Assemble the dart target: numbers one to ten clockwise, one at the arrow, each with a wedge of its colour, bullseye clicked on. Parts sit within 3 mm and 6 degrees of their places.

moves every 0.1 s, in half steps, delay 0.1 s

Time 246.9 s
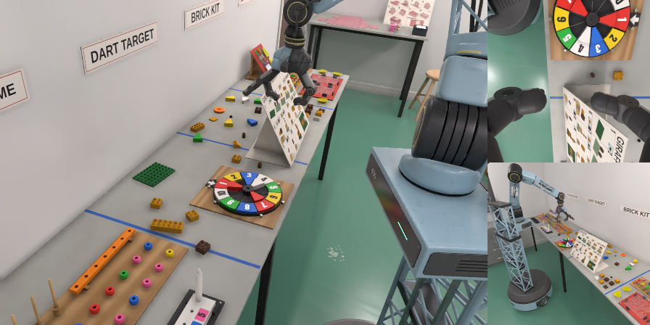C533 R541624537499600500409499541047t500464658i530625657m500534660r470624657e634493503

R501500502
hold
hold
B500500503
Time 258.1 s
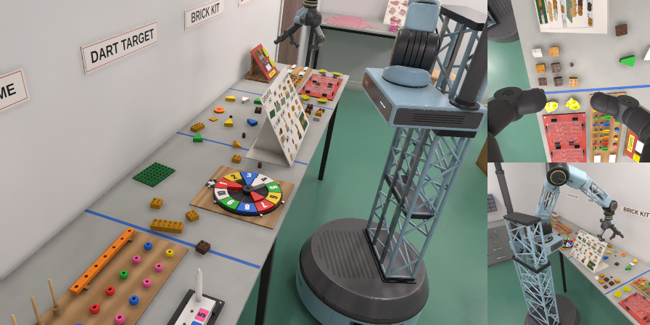C533 R575625691500600499414500551047t500464658i530625657m500534660r470624657e667492660

R417516441501548502500e413486487
R417516441501548502500e420498499
R415518441500548500500e434518521
R415518441501550502500e444534539
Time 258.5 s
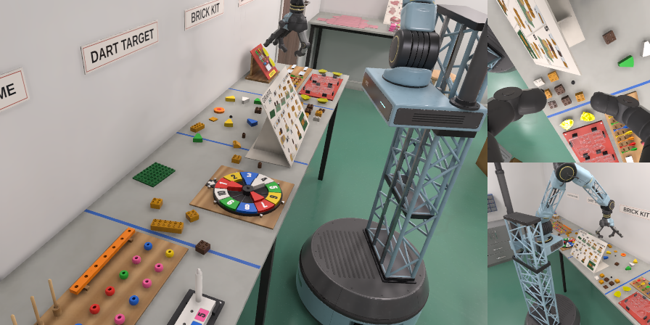C533 R559628680499600501436499577047t500464658i530625657m500534660r470624657e650490659

R415520441501552502500e441542545
R412522438501552502500e435546547
R411526436500550503500e429556549
R412530438498550501500e424560546
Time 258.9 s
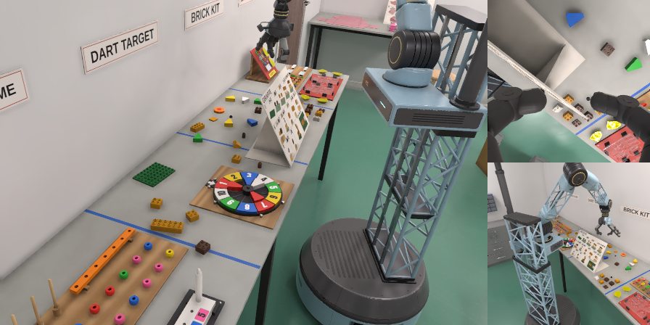C533 R541632668500600502467498594047t500464658i530625657m500534660r470624657e637498668

R416534440500550500500e412548522
R417538441501548502500
R419544443501546502500
R423548445501546502500
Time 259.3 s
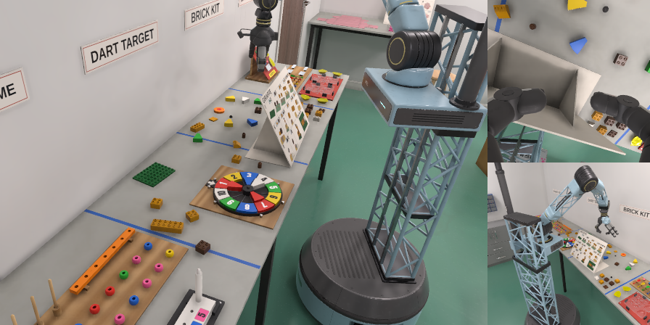C533 R524639656500600502501498600047t500464658i530625657m500534660r470624657e619508672

R425554448500544500500
R426556450501542502500
R429558450501540502500
R432558451503540500500
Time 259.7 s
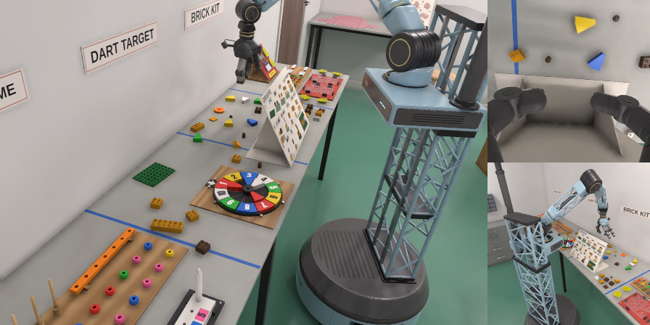C533 R508650645501600502532498595047t500464658i530625657m500534660r470624657e599514668

R433560452502540499500
R433560452501538502500
R434562454501538502500
R434560454501538502500
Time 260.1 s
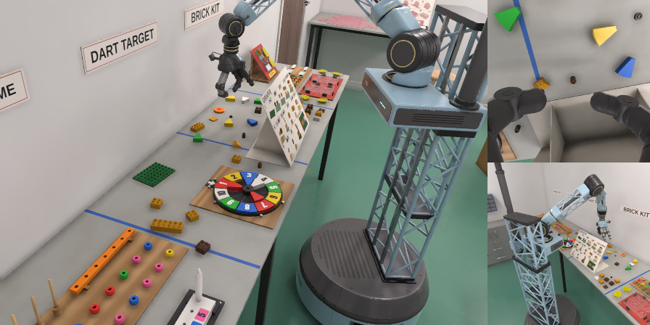C533 R494662636503600503557496582047t500464658i530625657m500534660r470624657e580523662

R431560454500540500500
R434562454500538500500
R435564456501538502500
R438564456501536502500
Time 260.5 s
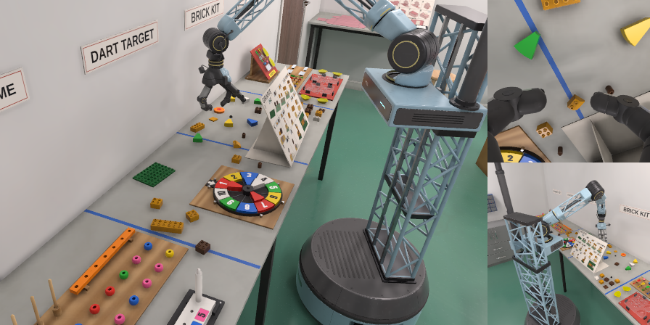C533 R481675627504600502578496563047t500464658i530625657m500534660r470624657e564535654

R442566458501534502500
R448570463501530502500
R461570474501522502500
R477566485501514502500
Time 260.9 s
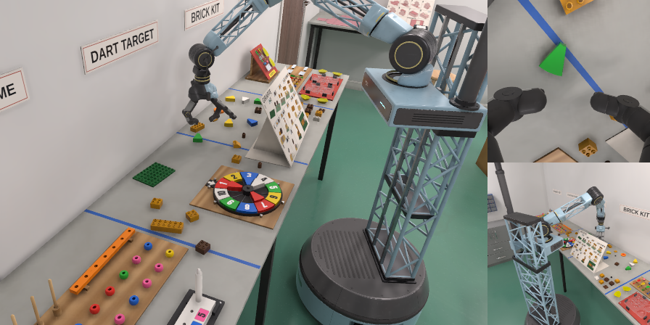C533 R469688618504600502590495542047t500464658i530625657m500534660r470624657e552548645

R490552493
R496538498
R500518500
hold
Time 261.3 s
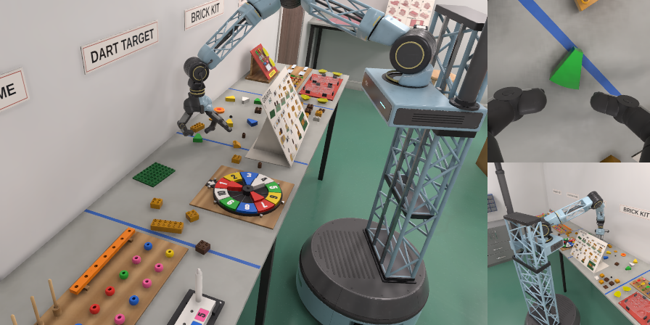C533 R465700616504600502593495536047t500464658i530625657m500534660r470624657e547557642

hold
R500500500
hold
R498502501
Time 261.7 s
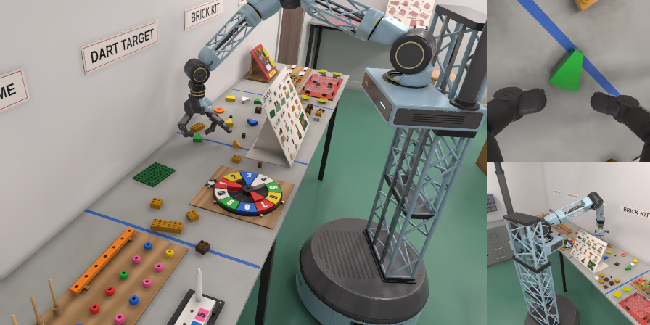C533 R465700616504600502593496537047t500464658i530625657m500534660r470624657e547557643

R494506505499502498500
R492514506499504498500
R492520506
R497520502
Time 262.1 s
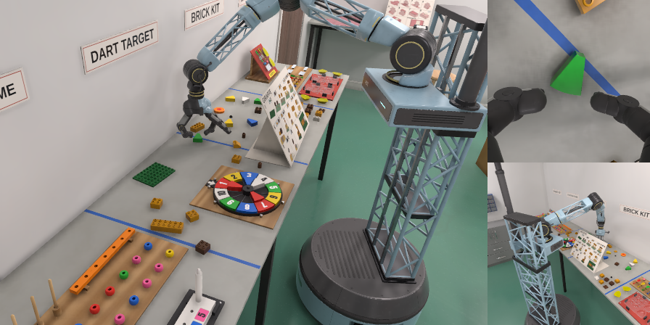C533 R464702617504600501593495536047t500464658i530625657m500534660r470624657e546559643

R500516500
R500510500e495502494
hold
hold
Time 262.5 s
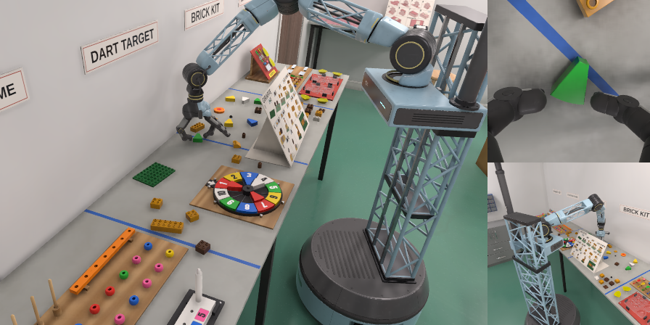C533 R464705617505600501593495535047t500464658i530625657m500534660r470624657e545562642

hold
Rt500502500m500497500
Rt500505500m500493500
Rt500509500m500490500
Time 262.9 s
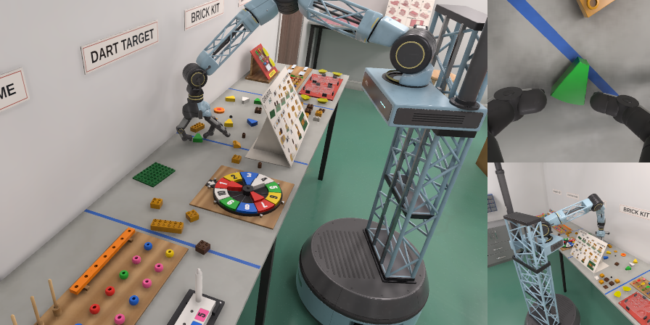C533 R464705617504600501593495535045t500465658i530625657m500533660r470624657e545562642

Rt500507500m500495500
Rm500495500
Rt500499500m500498499
Rt500500499i500495504m500495498r500496503
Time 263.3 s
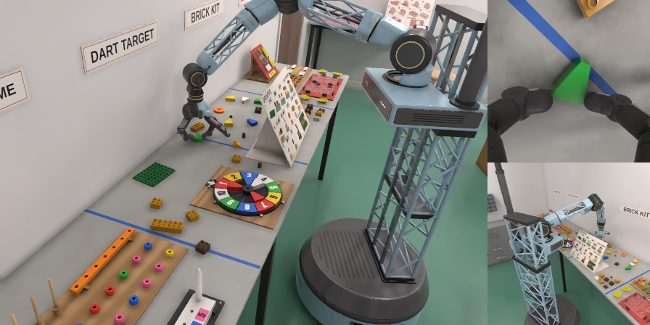C533 R464705617504600501594495535032t500471658i530625657m500526661r470624657e545561642

Ri500493506r500493506
Rt500502499i500493506m500495498r500493506
Rt500503499i500492506r500492506
Ri500492506m500497499r500493505
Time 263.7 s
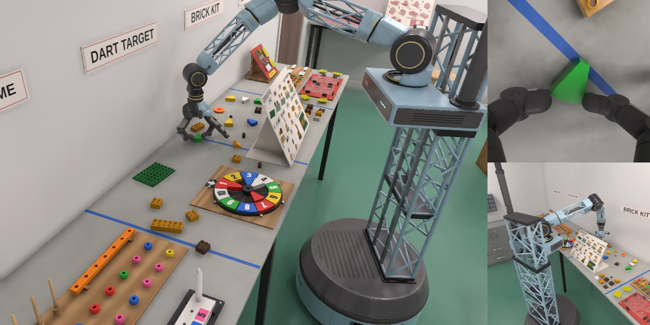C533 R464705617504600501594495535031t500470658i530618662m500524659r470618663e545561642

Ri500492506r500494504
Ri500492505r500494504
R500500500i500495503r500494504
R500490500
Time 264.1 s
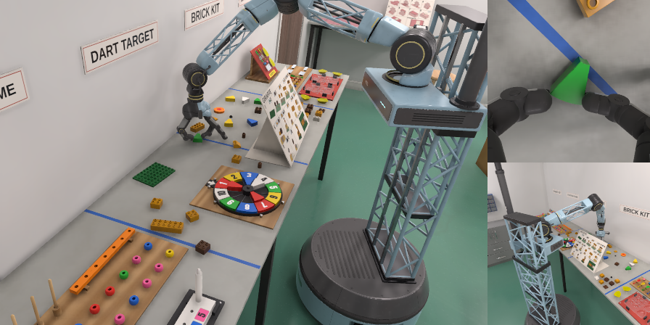C533 R464705617504600501594495535031t500470658i530608669m500524659r470610668e545561642

R500476500i500498501r500496502
R502454496500498500500
R507440490500494500500
R521438465500478500500
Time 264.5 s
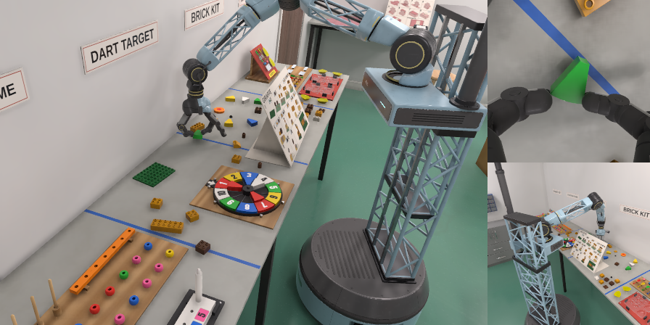C533 R464699617504600501593496536031t500470658i530606671m500524660r470605671e546558642

R538446437500460500500
R553462409499442498500
R560476396499434498500
R564490388499430498500
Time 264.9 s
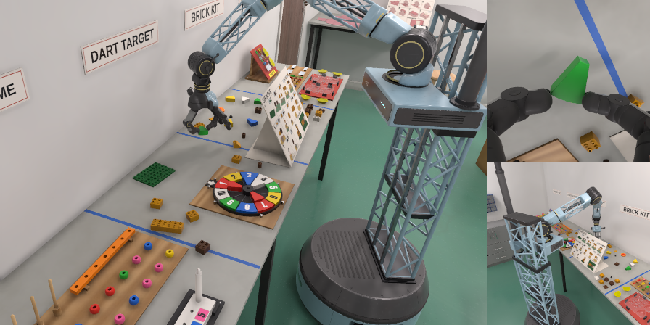C533 R472689603504600502578496562031t500470658i530605671m500524660r470605671e549547641

R566496387499428498500e494476465
R568500386499428498500
R569500388499428498500
R569500388499428498500
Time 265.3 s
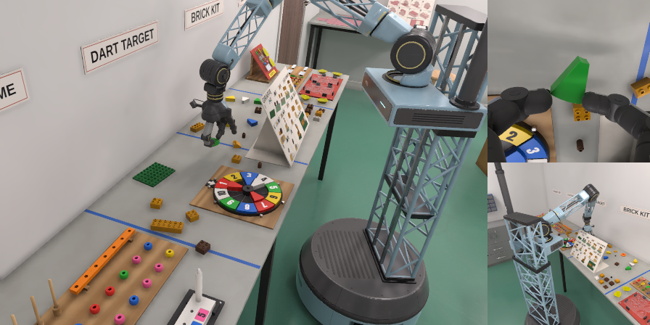C533 R485689580503600504538495592031t500470658i530605671m500524660r470605671e548542634

R568498386499428498500
R570500386500430497500
R572500388499432496500
R577500392499436496500
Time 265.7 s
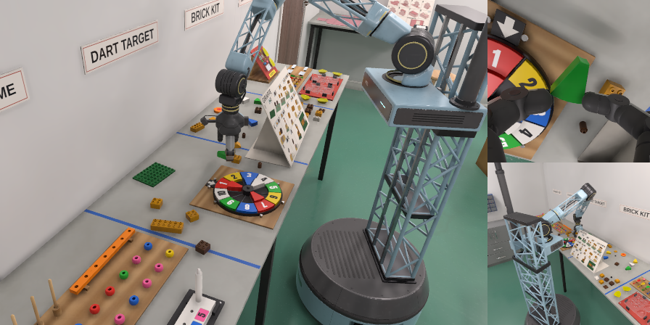C533 R499689558502600505488495599031t500470658i530605671m500524660r470605671e545541625

R580500397499440498500
R591500408499450498500
R601500421499462498500
R599508440500476497500
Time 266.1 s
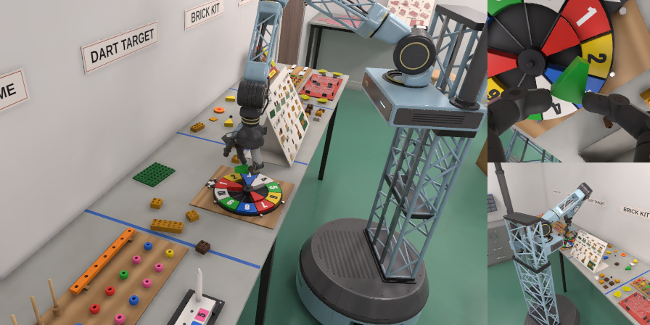C533 R516689537501600506451496587031t500470658i530605671m500524660r470605671e542540614

R586518455500486497500
R553524474
R523522491
R504514499
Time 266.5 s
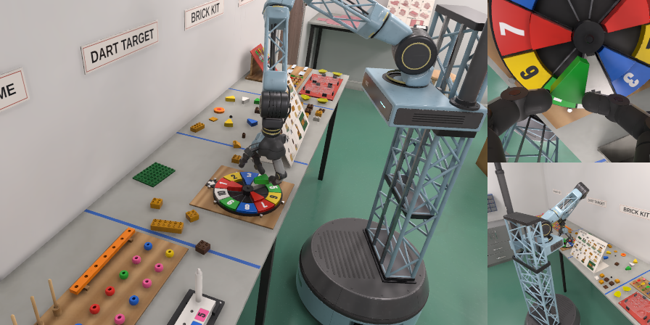C533 R530692529501600506443495582031t500470658i530605671m500524660r470605671e541540604

hold
hold
hold
R500498500500498500500
